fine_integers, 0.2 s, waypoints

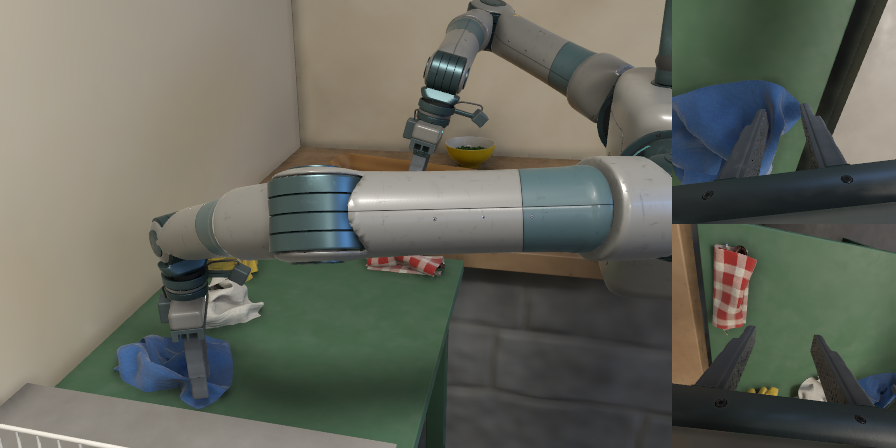R 476 -182 197, 26 9 -96, -3 100 8, 70. L 732 254 36, 0 -2 -100, -39 92 -2, 41. Base. Camera 241 1066 694, 27 -88 -39, -96 -28 -4
47631,-18247,19697,-227,28757,1237,6959,73211,25407,3552,-6277,30771,-266,4101,0,0,0

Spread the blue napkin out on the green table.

47616,-18265,19701,-226,28754,1246,6959,73131,25786,3544,-6279,30781,-260,3801,13,-18,-2
